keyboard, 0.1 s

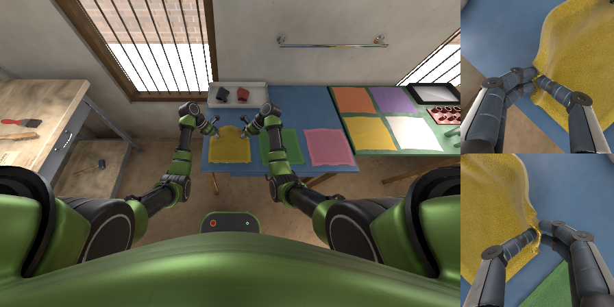R 80 747 514, -28 88 38, 59 -15 79, 2, tips 0 -9 143, 12 10 145, -12 10 145. L -83 747 515, 28 88 38, 59 15 -79, 0, tips 0 7 142, 12 -9 145, -12 -8 145. Base. Head 0 63. Camera 1575, 0 89 45, 100 0 0

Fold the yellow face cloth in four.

R> r2 s5 i3 q2 x2 L> r2 s4 i3 e2
